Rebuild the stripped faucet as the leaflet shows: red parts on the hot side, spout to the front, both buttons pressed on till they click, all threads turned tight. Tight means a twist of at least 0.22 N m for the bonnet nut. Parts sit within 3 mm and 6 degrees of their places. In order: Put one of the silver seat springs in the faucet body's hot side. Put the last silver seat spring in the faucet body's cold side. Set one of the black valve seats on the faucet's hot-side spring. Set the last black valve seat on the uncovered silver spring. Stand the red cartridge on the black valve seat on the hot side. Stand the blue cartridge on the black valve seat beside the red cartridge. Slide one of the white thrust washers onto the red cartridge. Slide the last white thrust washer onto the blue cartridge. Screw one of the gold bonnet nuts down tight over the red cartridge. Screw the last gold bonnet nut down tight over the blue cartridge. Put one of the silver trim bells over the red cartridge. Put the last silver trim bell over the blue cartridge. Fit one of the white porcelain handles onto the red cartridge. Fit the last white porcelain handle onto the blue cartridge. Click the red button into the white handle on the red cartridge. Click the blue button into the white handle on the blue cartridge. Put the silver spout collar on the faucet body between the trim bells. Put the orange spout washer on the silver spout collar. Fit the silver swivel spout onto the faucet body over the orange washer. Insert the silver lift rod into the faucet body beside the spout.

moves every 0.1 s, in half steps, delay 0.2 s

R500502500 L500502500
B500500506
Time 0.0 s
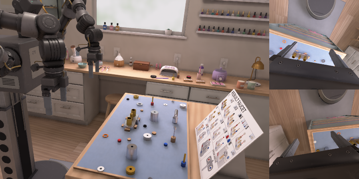C521 R431590430500600500511500599110e370509419 L447590537500600500511500599110e411494590

B500500520
R502502504 L500502503 B500500538
L502502507 B500500551
B500500559
R502500504 B500500558
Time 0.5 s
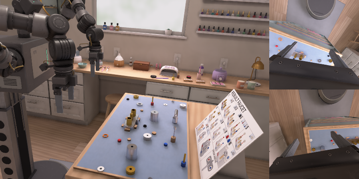C521 R443590440500600500501500600110e383509423 L448590548500600500501500600110e407494598

L499502501 B500500549
B500500534
B500500516
R497504494 L500502494 B502500507
L500502494 B505500511
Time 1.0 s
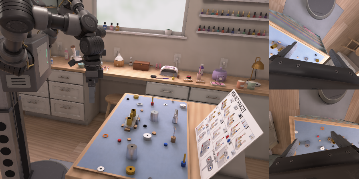C521 R460589459500600500486500599110e403509433 L448590567500600500486500599110e399494609

B509500522
L503504506 B513500533
R505502510 B518501542
B521501551
B523501557
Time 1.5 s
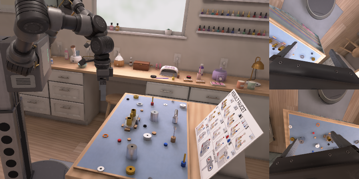C521 R474590472500600500476500597110e420509441 L451590578500600500476500597110e400494616

R501502501 L499502501 B526502563
B529502569
B531502574
B531502576
B532502578
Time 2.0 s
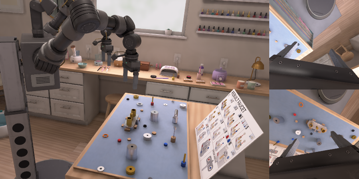C521 R505590513500600500453500588110e460509470 L456590611500600500453500588110e397494634

B533503579
B532503579
B531502574
B531502572
B529502570
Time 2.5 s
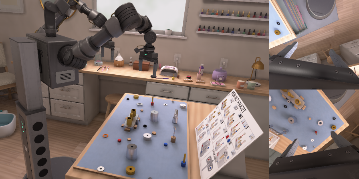C521 R526590571500600500429500570110e497509517 L451590650500600500429500570110e387494654

B526502566
B524502558
B521501549
B517501541
B513501533
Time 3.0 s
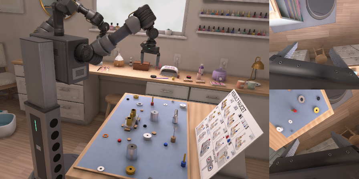C521 R530590620500600500414500552110e515509560 L439590679500600500414500551110e376494668

R500502494 B510501524
R500500494 L500502497 B506501514
R500500494 L503502497
L501500496
hold
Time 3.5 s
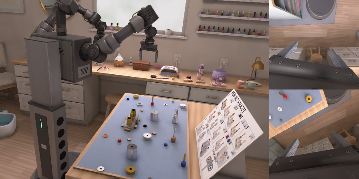C521 R530589636500600500411500545110e518509574 L434590688500600500410500545110e372494672

hold
hold
B500500500
hold
R501502496500496500500
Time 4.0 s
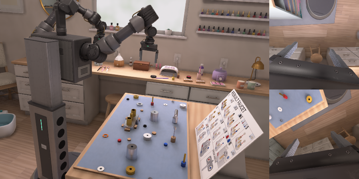C521 R529589635500600500411500545110e519509574 L434590687500600500410500545110e372494671

R503502494500492500500
R505504494500486500500
R510504493500482500500
R512506490500476500500
R512506487500472500500
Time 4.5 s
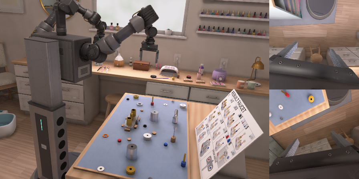C521 R531590633500600500406500534110e519509573 L434590687500600500410500545110e372494671

R515506484500466497500
R518506481500462497500
R519508479500458500500e492490488
R520508478500454500500
R522508477499450499500
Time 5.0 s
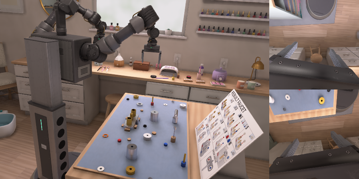C521 R536591628500600500400500499110e519509569 L434590687500600500410500545110e372494671

R523510472499448499500
R524510471499446499500
R524510468500442500500
R524512468500438500500
R524512465499438499500
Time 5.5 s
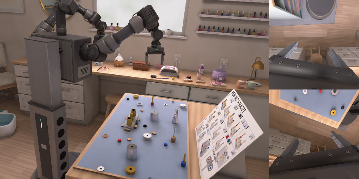C521 R542593622501600500411501455110e518510564 L434590687500600500410500545110e372494672

R524512465499436499500e489492482
R523514464499434499500e489492482
R521514462499436499500
R521514462500436500500
R521514462500436500500
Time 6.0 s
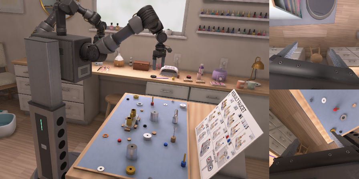C521 R548596612501600500452500412110e518510559 L434590687500600500410500545110e372494671

R520514461499436499500
R518514463499438499500
R517514464500440500500
R514516464499442501500
R513516466499444501500
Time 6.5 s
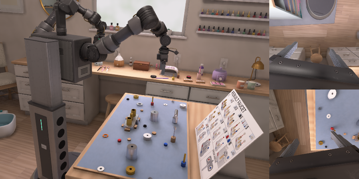C521 R554600602501600500509500400110e517511553 L434590687500600500410500545110e372494671

R511514467499446499500e495502482
R512514470500450500500
R510512471500456500500
R508512474500460500500
R505510477500464500500
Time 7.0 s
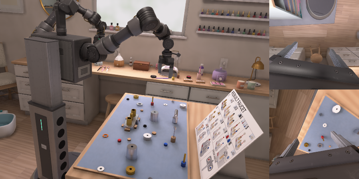C521 R557603593500600500554500416110e517512549 L434590687500600500410500545110e372494671

R505510480500468500500e497500489
R505508483500474500500e498500490
R505508486500480500500e497498494
R502506489500484500500e496498496
R500506494500488500500
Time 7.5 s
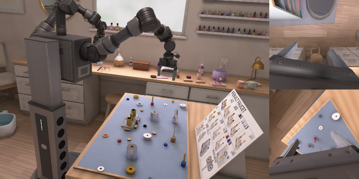C521 R559605588500600500575500434110e516513546 L434590687500600500410500545110e372494672

R500504497
hold
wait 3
R497502500
hold
hold
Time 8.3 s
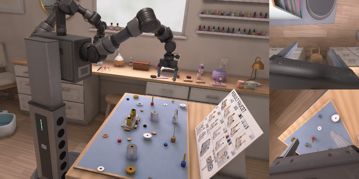C521 R559606587500600500579500438110e516513545 L434590687500600500410500545110e372494671

R509504503500500500494
R520512502500500500460
R531546504500500500460
R541580506500500500460
R546600507500500500460
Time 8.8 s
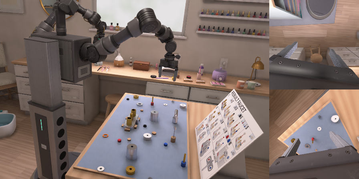C521 R562609587500600500579500438081e519516548 L434590687500600500410500545110e372494671

R546602507500500500464
R541600506
R534592504
R524576503
R514554502
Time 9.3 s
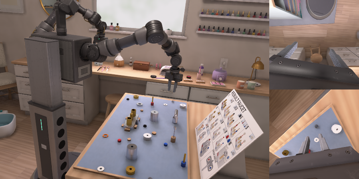C521 R574635589499600500579501438030e531534556 L434590687500600500410500545110e372494671

R507530501
hold
hold
hold
R499516501
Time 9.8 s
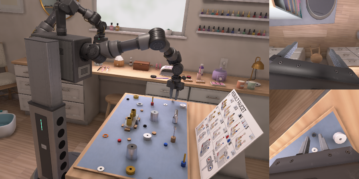C521 R576643589499600500579500438030e533539558 L434590687500600500410500545110e372494671

R499528501
R500528500
R500518500
R500510500
R499506501
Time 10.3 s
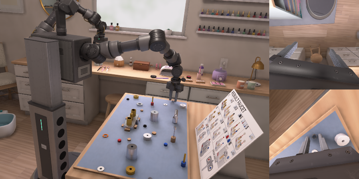C521 R576647589499600500579501438030e534541558 L434590687500600500410500545110e372494671

R499504501
hold
hold
R500502500499500499483
hold
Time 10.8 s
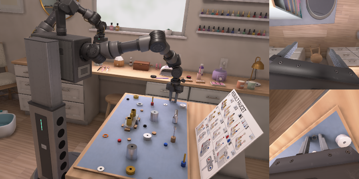C521 R576648589500600500579500438030e534542558 L434590687500600500410500545110e372494671

hold
hold
hold
hold
R493484493
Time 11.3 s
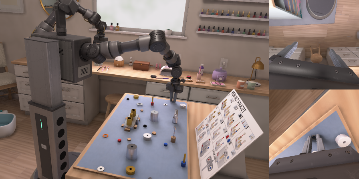C521 R576648589500600499579500438016e534542559 L434590687500600500410500545110e372494671

R481468482
R459462462
R440468441
R427476429
R422482425
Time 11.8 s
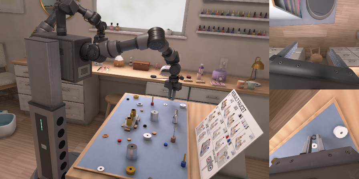C521 R568641581501600500579499438016e529535547 L434590687500600500410500545110e372494671

R419484425
R419484425
R421482424
R422484425501498501500
R422484425
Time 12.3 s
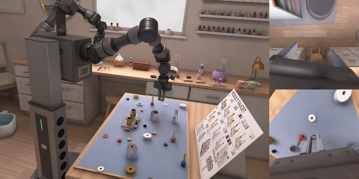C521 R547636561501600500579499438016e515522531 L434590687500600500410500545110e372494672

R422484425
R422484425
R421484427
R421484427
R424484429
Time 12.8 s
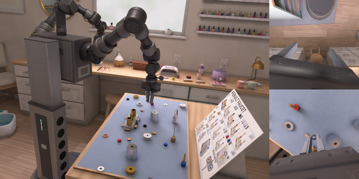C521 R526631541501600500579500439016e496511518 L434590687500600500410500545110e372494671

R441490443e434470483
R457496458e454476493
R468498470e478466521
R468500470e516444577
R469504471e530454580
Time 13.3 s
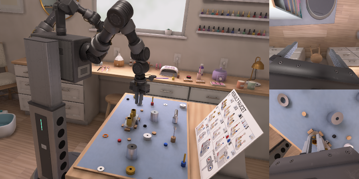C521 R511628527500600500579500439016e482505514 L434590687500600500410500545110e372494671

R475512477e512484531
R485514484
hold
R498504496
hold
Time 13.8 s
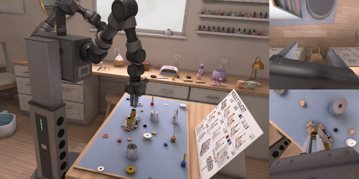C521 R505630521500600500579500439016e487501522 L434590687500600500410500545110e372494671

hold
hold
R500510503
R502518504
R503518503
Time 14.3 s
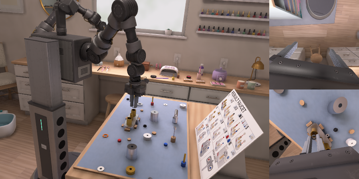C521 R505630522500600500579500439016e487501522 L434590687500600500410500545110e372494671

R501512501
R499510501
R497510500
R499510499
R500508500
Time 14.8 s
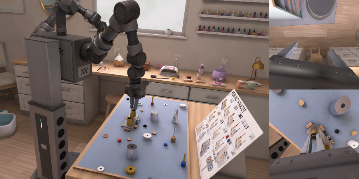C521 R505633522500600500579500439016e490504521 L434590687500600500410500545110e372494671

R500506500
R500504500
hold
hold
R500502500500500500511
R500502500
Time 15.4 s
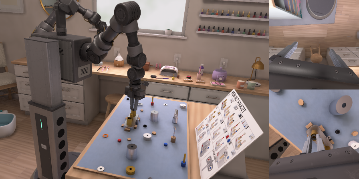C521 R506634522500600500579500439016e490505520 L434590687500600500410500545110e372494671

hold
hold
R499494501
R499478501
R500466500
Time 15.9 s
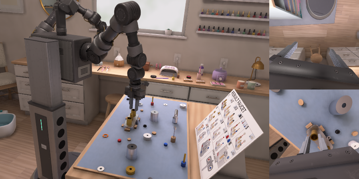C521 R506634522500600500579500439027e490504521 L434590687500600500410500545110e372494671

R497458500e491452563
R497456500e536448620
R500454500e562462653
R501446501e571486664
R501440501e565504653
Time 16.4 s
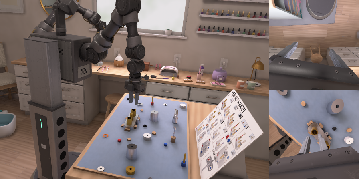C521 R505620522500600500579500439027e495494543 L434590687500600500410500545110e372494671

R500448500e545512613
R500460497e527512571
R499480499e508504535
R499496499
hold
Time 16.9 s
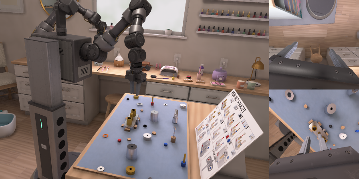C521 R506609522500600500579500439027e507497569 L434590687500600500410500545110e372494671

hold
hold
B494500500
B483500500
B470500500
B458500500
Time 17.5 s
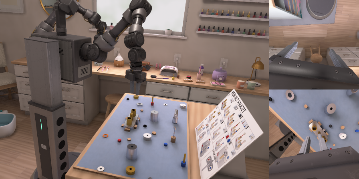C521 R505610521500600500579500439027e506497565 L434590686500600500410500545110e371494669

B449500500
B443500500
B439500500
B437500500
B440500500
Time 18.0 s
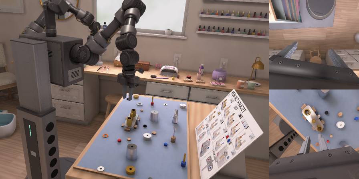C521 R493610497500600500579500439027e493497540 L422590662500600500411500545110e358494643

B445500500
R500502500 B454500500
B463500500
B476500500
B489500500
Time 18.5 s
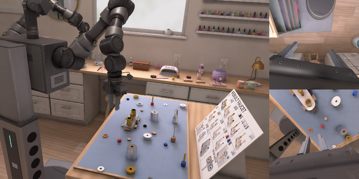C521 R479610470500600501579500439027e480497515 L408589634500600500411500545110e346494618

hold
hold
hold
hold
hold
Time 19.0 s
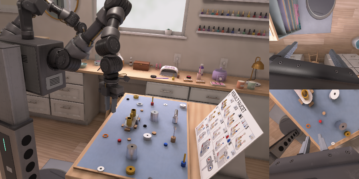C521 R478610467500600500579500439027e479497513 L406590632500600500411500545110e345494616

hold
hold
hold
hold
hold
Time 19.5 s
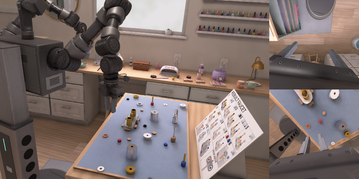C521 R478610467500600500579500439027e479497513 L406590632500600500411500545110e345494616

R499506499 L499504499
R500518500e495510506 L500518500e497512497
R500534500e493526507 L500534500e496528496
R499544501e493536507 L500544500e496538496
R500542500e493534507 L500542500e496538496
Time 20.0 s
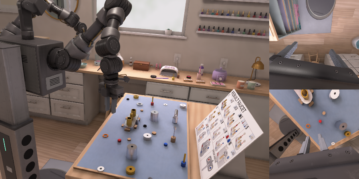C521 R478612467500600500579500439027e480501512 L406592631500600500411500545110e345498616

R500532500e493526507 L499534501e496530496
R500514500
hold
L499502499
hold
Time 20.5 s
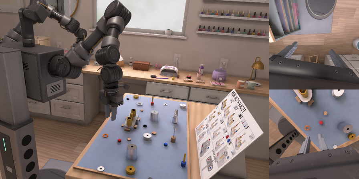C521 R478619467500600500579500439027e479507513 L406599632500600500411500545110e345504616

hold
R505490491e498498511
R515480478e505504513
R531490455e525526493
R544510435e533536462
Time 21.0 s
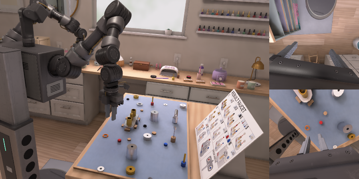C521 R479618465500600500579500439027e480508514 L406600631500600500411500545110e345504616

R554526422e525534441
R556534419500500500503
R555534420
R554534422
R555534423
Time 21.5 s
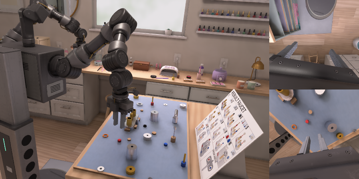C521 R492622447499600500579501439027e487519498 L407600631500600500411500545110e344504616

R556534421
R556536419
R555536420
R555534420
R555534423
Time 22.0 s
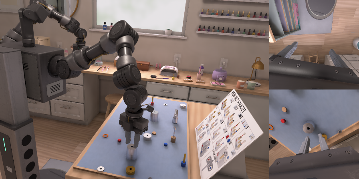C521 R507630426499600501579501439030e488532477 L406600631500600500411500545110e344504616

R554536424e469550416
R548538430e464550421
R532536451e474542443
R517532472
R508518488
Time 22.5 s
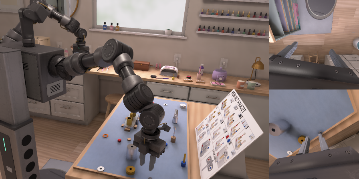C521 R521641406499600501579501439030e482547457 L406600631500600500411500545110e345504616

hold
hold
hold
hold
hold
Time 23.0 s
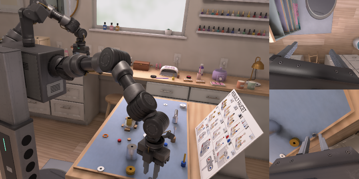C521 R522643404500600500579500439030e482550456 L406600632500600500411500545110e345504616

R499504499
hold
R499502499
hold
hold
hold
